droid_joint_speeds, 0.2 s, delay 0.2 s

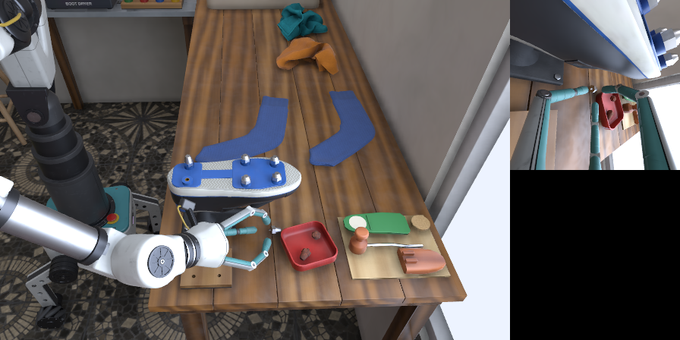R joints 26 104 -73 105 36 30 95, 510 -517 40, 73 45 -52, 68 -59 44, 32, tips 0 -22 200, 20 11 200, -20 11 200. Torso joints 274. Base. Camera 385 -1011 710, 16 70 -70, 98 -21 1

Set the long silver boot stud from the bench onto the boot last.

[-0.03, -0.05, 0.05, -0.05, -0.07, -0.01, 0.06, 0.81, 0.000, 0.000, 0.000, 0.000, 0.000, 0.000, 0.000, 0.000, 0.000, 0.000, 0.000, 0.000, 0.00]
